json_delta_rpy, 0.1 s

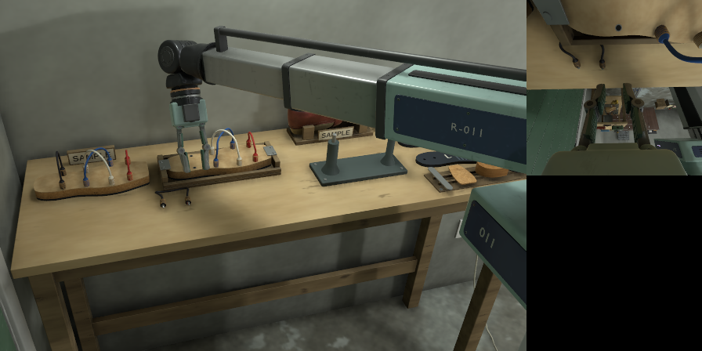R 495 -557 87, -2 49 -87, -100 -3 0, 29. Camera 622 396 713, -23 -79 -57, -96 27 2

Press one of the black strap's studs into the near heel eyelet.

{"arm": {"position": {"x": 4.6, "y": 1.2, "z": -8.3}, "rotation": {"roll": 0.6, "pitch": 0.0, "yaw": -0.9}}}
